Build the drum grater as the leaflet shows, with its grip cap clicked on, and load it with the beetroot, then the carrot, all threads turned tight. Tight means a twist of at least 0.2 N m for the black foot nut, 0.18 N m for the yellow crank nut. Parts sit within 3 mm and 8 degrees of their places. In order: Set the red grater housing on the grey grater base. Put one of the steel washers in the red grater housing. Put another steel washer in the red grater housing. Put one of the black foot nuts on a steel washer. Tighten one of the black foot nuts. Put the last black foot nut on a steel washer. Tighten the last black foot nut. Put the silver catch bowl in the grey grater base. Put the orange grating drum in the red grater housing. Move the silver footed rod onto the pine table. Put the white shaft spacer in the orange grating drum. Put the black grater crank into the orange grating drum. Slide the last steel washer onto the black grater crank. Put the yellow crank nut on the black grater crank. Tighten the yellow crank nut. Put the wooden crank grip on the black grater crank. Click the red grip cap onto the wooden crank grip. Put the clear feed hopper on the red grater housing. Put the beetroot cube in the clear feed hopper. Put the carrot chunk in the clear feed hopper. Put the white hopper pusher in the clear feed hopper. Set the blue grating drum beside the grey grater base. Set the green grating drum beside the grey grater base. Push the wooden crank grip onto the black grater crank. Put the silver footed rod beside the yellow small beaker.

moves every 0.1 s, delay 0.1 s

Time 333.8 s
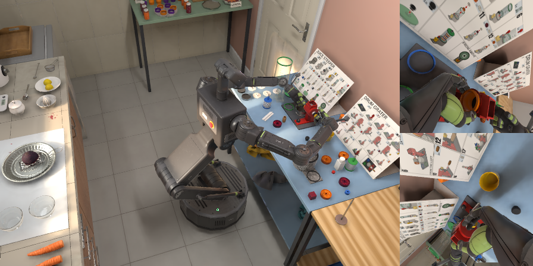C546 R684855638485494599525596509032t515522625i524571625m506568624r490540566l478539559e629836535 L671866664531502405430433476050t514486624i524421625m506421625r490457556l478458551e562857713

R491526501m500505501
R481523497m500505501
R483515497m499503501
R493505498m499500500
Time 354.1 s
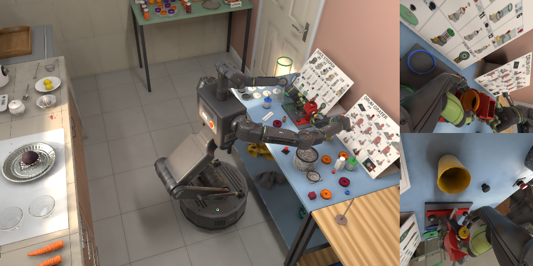C546 R680864638481510598439577480035t514522624i524572625m506572626r490541563l478540558e637834559 L671866664531502405430433476050t514485624i524421625m506420625r490457556l478458551e562857713

R498499500500500498500r500500502
R498499500504500487500r500500502
R499499499508501476500
R498499498510501470500
R498499499510500469500
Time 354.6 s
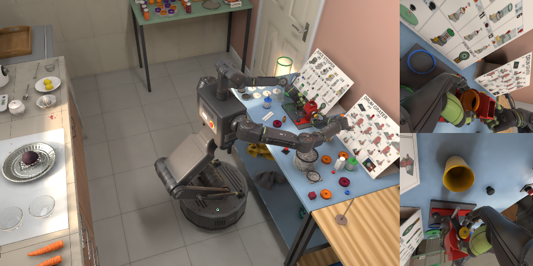C546 R680864638484506598459590488034t514522624i524572625m506572626r490541565l478539559e634835547 L671866664531502405430433476050t514485624i524421625m506420625r490457556l478458551e562857713

R498500500509500469500 Lt503463489m500518495
R499501500509501470500
R499500500510501470500
R499499500509500472500
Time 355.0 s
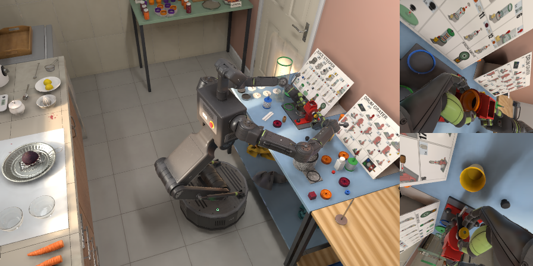C546 R680865638485498599503600502034t514522624i524572625m506572626r490541565l478539559e629838535 L671866664531502405430433476050t514485624i524421625m506420625r490457556l478458551e562857713

R499499500506500482500
hold
hold
Lt504464489
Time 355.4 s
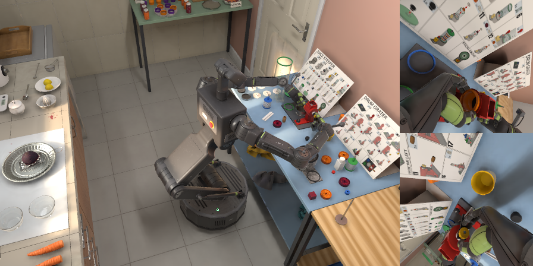C546 R680865638485494599525596510034t514522624i524572625m506572626r490541565l478539559e627839532 L671866664531502405430433476050t514485624i524421625m506420625r490457556l478458551e562857713

Rt501505500i500496500m500494500
hold
R499498501i500496500m500494500
Rt500504500i500496500m500494500
Ri500496500m500497500
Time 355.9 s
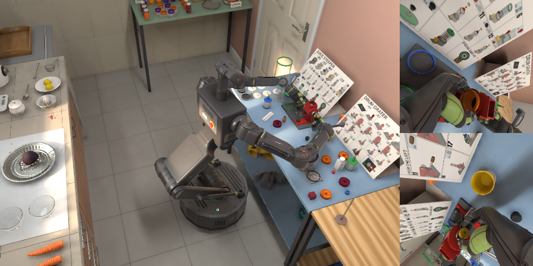C546 R680865638485494599524597510025t515527624i524567625m506566626r490541565l478539559e627839532 L671866664531502405430433476050t514485624i524421625m506420625r490457556l478458551e562857713

Rt500504500i500496500m500500499
Rt500499500i500495500
Rt501511497i499495498m500492497r500500499l500500499
R499498501499500501500t502522492i498490496m500487495r500500497l500500497
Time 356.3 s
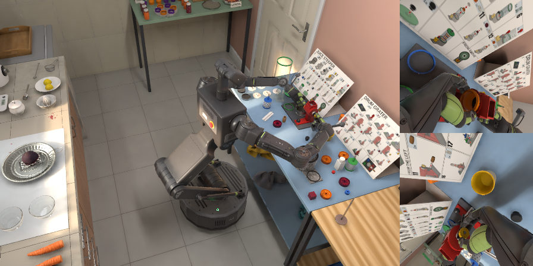C546 R680865638485494599524597510022t515528625i524564626m506565625r490541565l478539559e627839532 L671866664531502405430433476050t514485624i524421625m506420625r490457556l478458551e562857713

R499498501497500510500t501516495i499494497m500491497l501500497e505494508
R499497500494500519500t502518495i499492498m500491497r500500497
R499497500492500523500t503521493i498490497m499489496r500500497l501501498
R499498500493500523500t505523492i498489497m499487495l500500498
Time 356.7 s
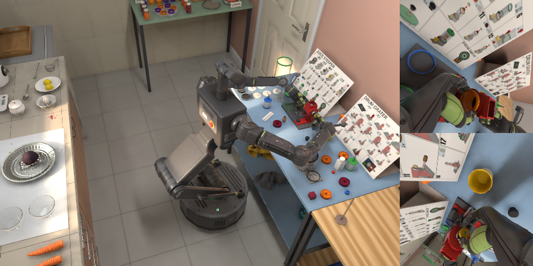C546 R680865638485498599506600503018t513530624i524564625m507564625r490541562l479540556e630836537 L671866664531502405430433476050t515485624i524421625m506420625r490457556l478458551e562856713

R499498500496500514500t507526491i498488496m499485494r500500497l500500498
R498498500498500505500t509528488i498486495m499483492l500500498
R498498500t510531486i497485494m499481491r499501497l500501498
Rl500501498
